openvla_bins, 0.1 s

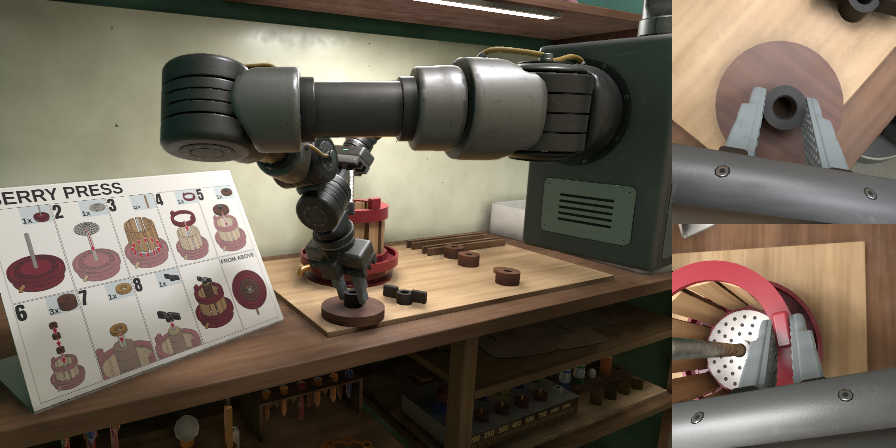R -14 -73 1235, -48 85 -23, -64 -16 75, 13. L 30 127 957, 24 78 58, 85 12 -51, 31. Base. Camera 1169, 2 -98 -20

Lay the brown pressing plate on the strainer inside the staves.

128 128 128 129 128 128 0 128 128 128 128 128 128 1 128 128 128
